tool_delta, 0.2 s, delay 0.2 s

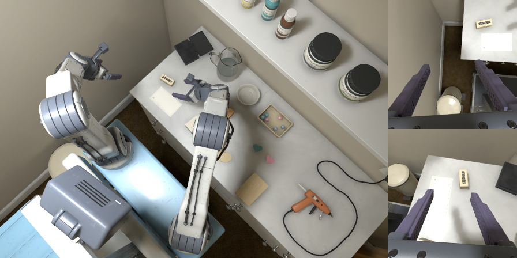R -65 1266 455, -58 73 37, 61 9 79, 65. L -321 1137 484, 17 92 35, 80 8 -60, 80. Camera 1414, -1 97 22, 100 1 0

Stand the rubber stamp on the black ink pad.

R489537581501500485500 L500500500
